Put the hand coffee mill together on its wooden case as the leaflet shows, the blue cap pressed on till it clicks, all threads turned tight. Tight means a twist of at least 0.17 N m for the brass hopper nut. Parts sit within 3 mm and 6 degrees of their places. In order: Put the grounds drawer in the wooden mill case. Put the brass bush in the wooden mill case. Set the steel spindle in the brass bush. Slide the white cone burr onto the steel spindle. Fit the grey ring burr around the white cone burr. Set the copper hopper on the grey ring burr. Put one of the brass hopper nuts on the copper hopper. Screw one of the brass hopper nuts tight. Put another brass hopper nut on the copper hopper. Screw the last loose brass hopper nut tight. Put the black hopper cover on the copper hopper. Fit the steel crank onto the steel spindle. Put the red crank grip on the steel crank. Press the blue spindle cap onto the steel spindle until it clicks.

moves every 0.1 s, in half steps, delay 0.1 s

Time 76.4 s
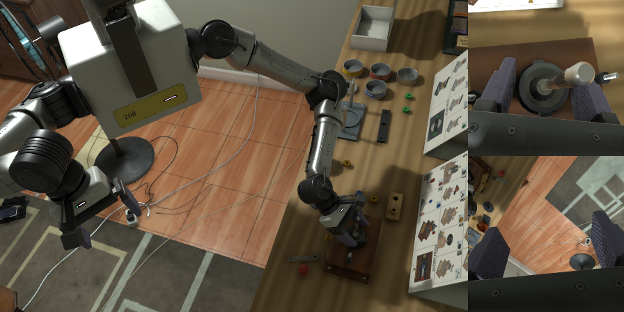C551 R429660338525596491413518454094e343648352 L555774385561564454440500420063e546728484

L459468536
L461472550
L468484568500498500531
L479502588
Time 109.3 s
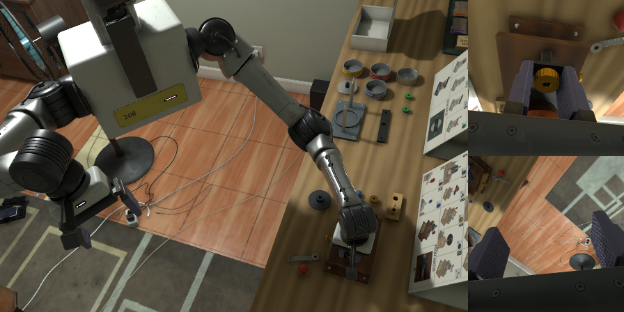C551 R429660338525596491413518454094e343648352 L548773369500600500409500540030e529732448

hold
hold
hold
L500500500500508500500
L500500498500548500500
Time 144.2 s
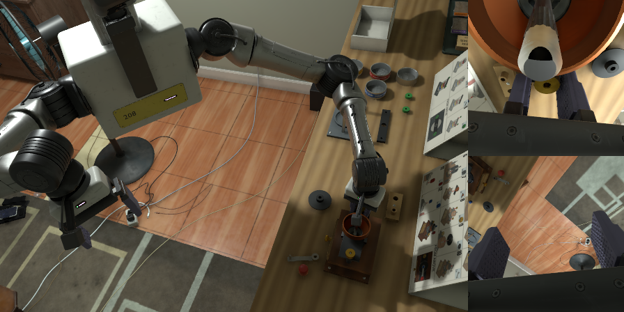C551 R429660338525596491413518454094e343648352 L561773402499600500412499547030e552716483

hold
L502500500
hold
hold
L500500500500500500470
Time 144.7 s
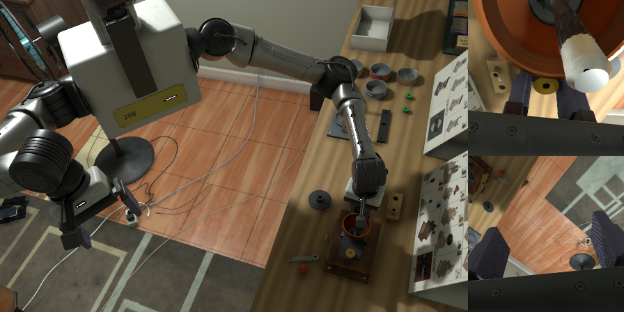C551 R429660338525596491413518454094e343648352 L561773402499600500411499545030e552716483

hold
hold
hold
hold
hold
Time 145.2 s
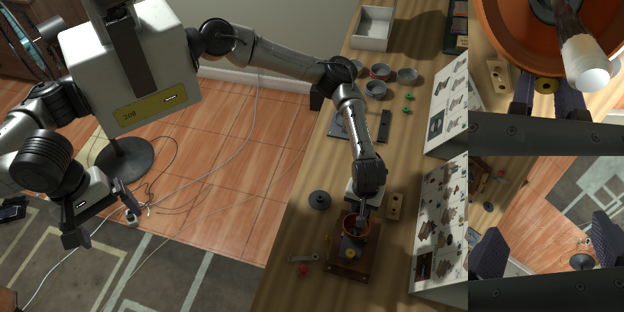C551 R429660338525596491413518454094e343648352 L561773402499600500411499545024e552716483

L500500500500526500500
L500500500500572500500
L500500500500606500500
L500500500500618500500e509480497
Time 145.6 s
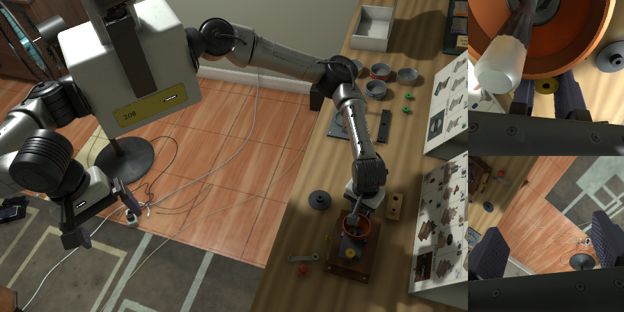C551 R429660338525596491413518454094e343648352 L561773402499600500438499578024e553715482

L500500500500620500500
L500500500500620500500
L500500500500620500500
L500500500500620500500
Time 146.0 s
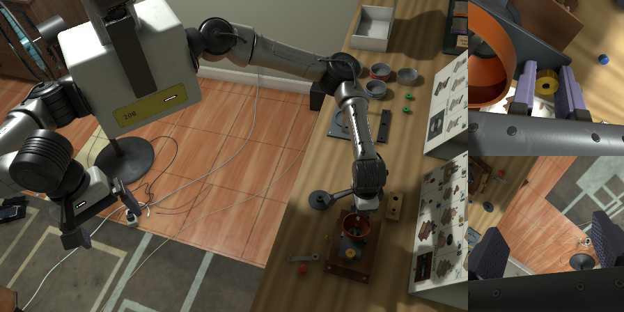C551 R429660338525596491413518454094e343648352 L561773402500600501519499598024e554712482

L500500500500622500500
L500500500500620500500
L500500502500620500500e506484499
L500500502500620500500
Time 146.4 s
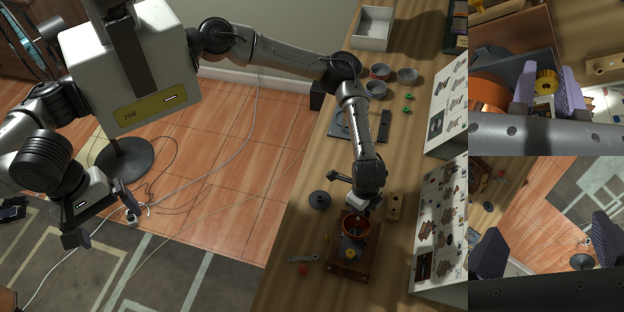C551 R429660338525596491413518454094e343648352 L561773402500600500587500550024e555710481

L500500502500622500500
L500500502500622500500
L500500502500620500500
L500500502500620500500
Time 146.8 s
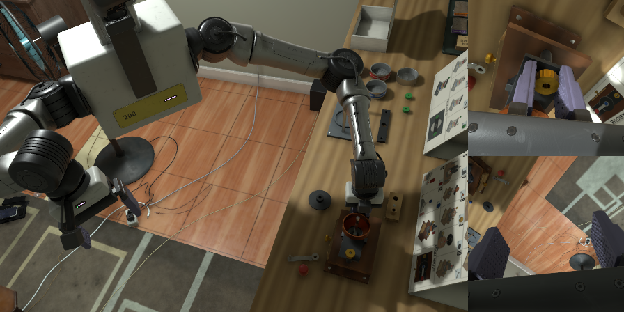C551 R429660338525596491413518454094e343648352 L561773402500600500594500466024e555708481

L500500502500622500500e504486501
L500500502500620498500
L502500502500620498500
L502500502500620500500
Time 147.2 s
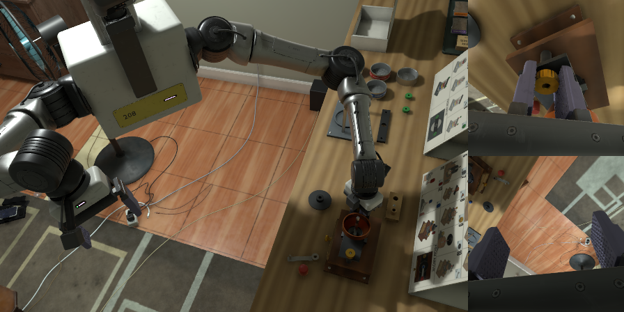C551 R429660338525596491413518454094e343648352 L560773402500600500535500406024e556706481

L502500502500620500500
L502500502500622500500
L502500502500622500500e504488499
L502500502500622500500
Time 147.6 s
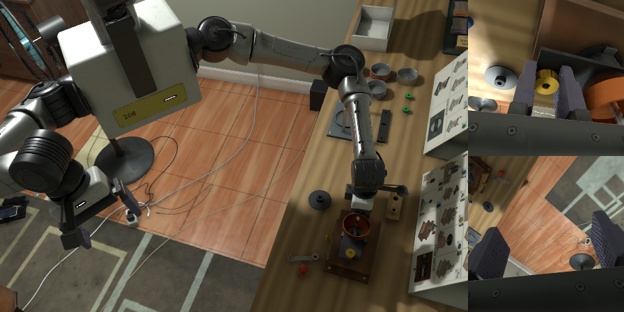C551 R429660338525596491413518454094e343648352 L560773402500600500451500413024e556704481

L502500500500620500500
L502500500498620500500
L502500500498596500510
L502500500500548500505
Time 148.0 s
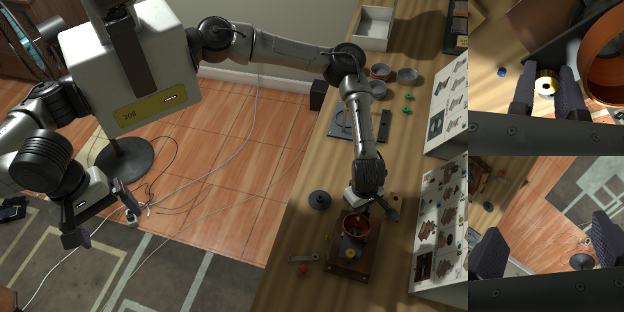C551 R429660338525596491413518454094e343648352 L561773402499600499403499474024e557703481

hold
L500500500500500500500
hold
hold
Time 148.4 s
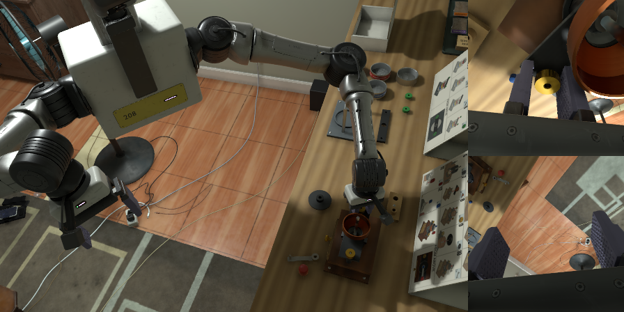C551 R429660338525596491413518454094e343648352 L561773402499600500402499480029e557703481

L500500500498474502500
L500500498495428503500
L500500500495394505500e500500510
L498500500495382505500
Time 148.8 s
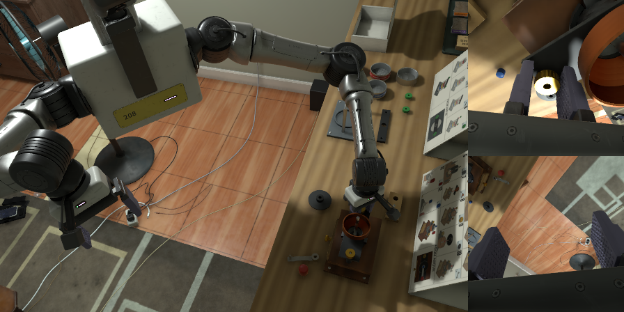C551 R429660338525596491413518454094e343648352 L561773402498600497420496441029e557703482

L498500498497380506500
L500500498501380506500
L500500500503380507500
L500500500503380507500e500502502
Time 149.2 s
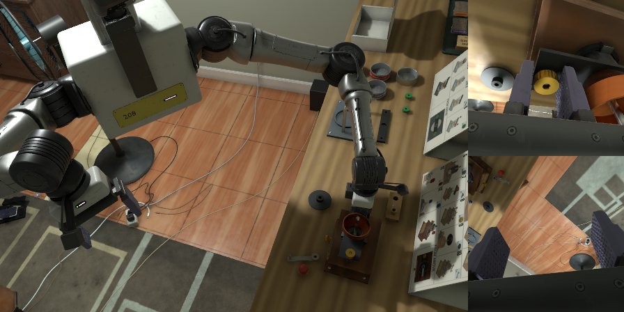C551 R429660338525596491413518454094e343648352 L561773402498600495493495400029e556705483

L500500498501380506500
L502500498501380506500
L500500500503380507500
L500500500503380507500
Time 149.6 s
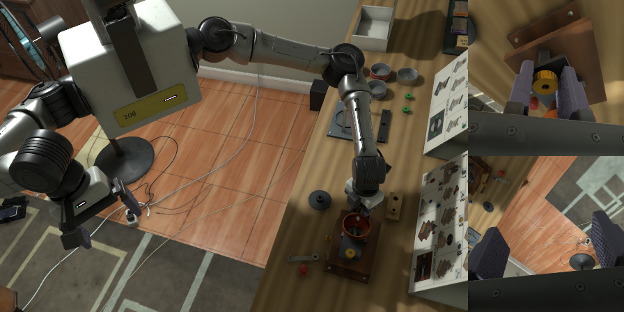C551 R429660338525596491413518454094e343648352 L561773402498600495571497430029e556706483

L500500498503380507500
L502500500503380507500e498504500
L500500502503380507500
L502498500503378505500
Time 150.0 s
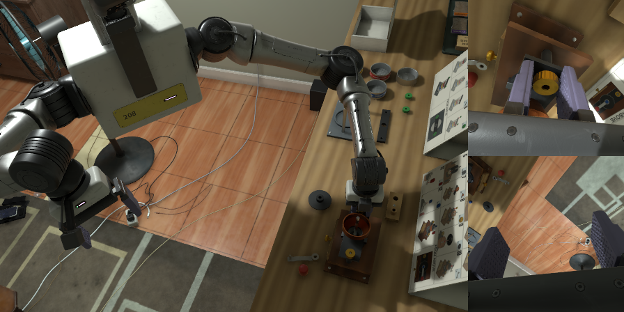C551 R429660338525596491413518454094e343648352 L561773402498600495600502508029e555708483

L500500500503378507500
L500500500501380506500
L500500502501380506500
L500500500503380507500e498506502
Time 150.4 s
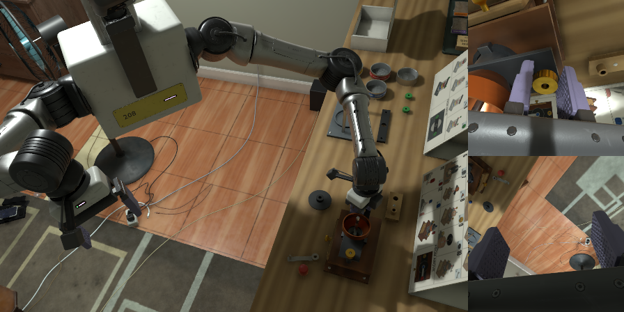C551 R429660338525596491413518454094e343648352 L561773402498600495559505581029e555710484

L500500500503380507500
L500500500503380507500
L500500502503380505500
L500500502503380505500e498508500
